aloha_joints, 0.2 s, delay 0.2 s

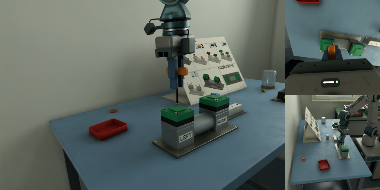R joints -30 9 0 107 0 65 15, 429 212 160, 0 -1 -100, 27 -96 1, 15. Torso joints 430. Base. Camera 44 563 275, 82 -51 -26, -55 -83 -6
[-0.523, 0.151, 0.003, 1.868, -0.006, 1.128, 0.256, 0.14, 0.430, 0.000, 0.000, 0.000]

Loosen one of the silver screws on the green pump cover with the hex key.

[-0.482, 0.154, 0.047, 1.867, -0.014, 1.130, -0.682, 0.00, 0.430, 0.000, 0.000, 0.000]
